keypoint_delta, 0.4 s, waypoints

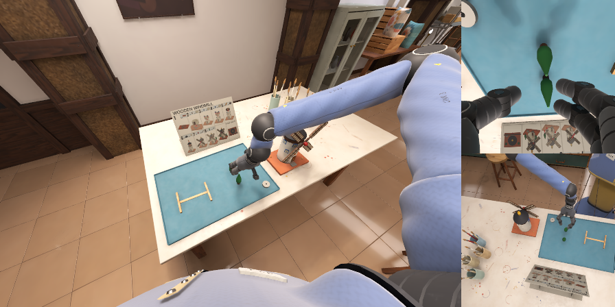R 56 631 480, -17 90 40, -95 -4 -31, 44, tips 0 -34 177, 15 33 178, -15 33 178. Base. Head -3 47. Camera 777, 0 74 68, 100 0 0

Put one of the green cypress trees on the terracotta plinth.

R483534491521498500510503504t500499500i500500500m500500500 B500500500 E501500
